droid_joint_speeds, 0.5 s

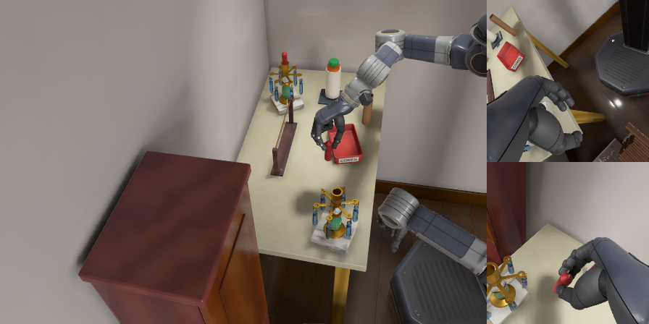R joints 41 76 -73 105 52 -79 73, 537 -95 258, 5 32 -95, 99 -14 0, 12, tips 15 32 124, 24 59 125, 6 60 125, -10 43 56, -22 42 51. L joints 52 70 -84 98 93 -89 -67, 404 169 142, 8 19 -98, 37 91 21, 40, tips 15 -19 124, 23 -74 125, 6 -74 125, -10 -40 66, -21 -39 60. Torso joints 585. Base. Camera 724 829 1215, 5 -68 -73, -99 5 -11

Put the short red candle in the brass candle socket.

[-0.53, 0.18, 0.12, -0.40, 0.34, 0.16, -0.48, 1.00, 0.000, 0.000, 0.000, 0.000, 0.000, 0.000, 0.000, 0.000, 0.000, 0.000, 0.000, 0.000, 0.000, 0.000, 0.000, 0.00, 0.00, 0.00, 0.00, 0.00, 0.00, 0.00, 0.58, 0.000, 0.000, 0.000, 0.000, 0.000, 0.000, 0.000, 0.000, 0.000, 0.000, 0.000, 0.000, 0.000, 0.000, 0.000, 0.002, 0.000, 0.000, 0.000]
